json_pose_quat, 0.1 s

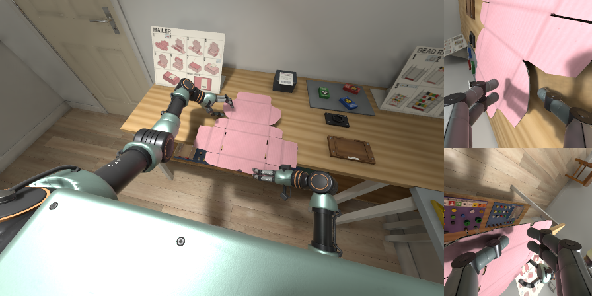R 414 -77 13, 27 74 -61, -51 65 56, 27, tips 0 -22 145, 12 22 147, -12 22 147. L 710 130 50, 29 -74 -61, -23 57 -79, 60, tips 0 39 146, 12 -38 147, -12 -38 147. Base. Head 13 57. Camera 121 17 619, 52 12 -84, 22 -97 0
{"right": {"position": [0.414, -0.077, 0.013], "rotation": [0.236, -0.192, 0.878, 0.371], "gripper": 0.027, "thumb": [0.000, -0.022, 0.145], "index": [0.012, 0.022, 0.147], "middle": [-0.012, 0.022, 0.147]}, "left": {"position": [0.710, 0.130, 0.050], "rotation": [0.083, -0.169, 0.881, -0.433], "gripper": 0.060, "thumb": [0.000, 0.039, 0.146], "index": [0.012, -0.038, 0.147], "middle": [-0.012, -0.038, 0.147]}, "base": [0.000, 0.000, 0.000], "head": [0.226, 1.000]}

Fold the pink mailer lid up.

{"right": {"rotation": [0.236, -0.191, 0.878, 0.371], "gripper": 0.028, "thumb": [0.000, -0.024, 0.145]}, "left": {"position": [0.706, 0.096, 0.050], "rotation": [0.083, -0.169, 0.878, -0.441]}}
